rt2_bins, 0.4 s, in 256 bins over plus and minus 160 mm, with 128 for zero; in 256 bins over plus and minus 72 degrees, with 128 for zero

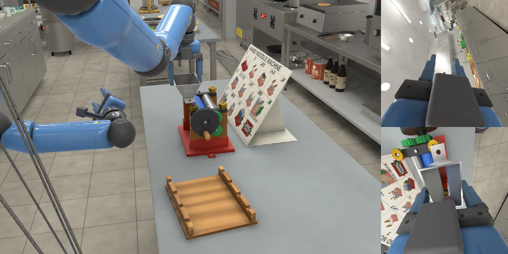R 627 78 217, 0 0 -100, -78 62 0, 79. L 396 216 191, 40 91 10, -49 30 -82, 42. Base. Camera -227 -733 600, 66 62 -42, 67 -74 -4

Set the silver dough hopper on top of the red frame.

0 133 122 128 128 128 128 53 128 128 128 128 128 128 140 128 128 128
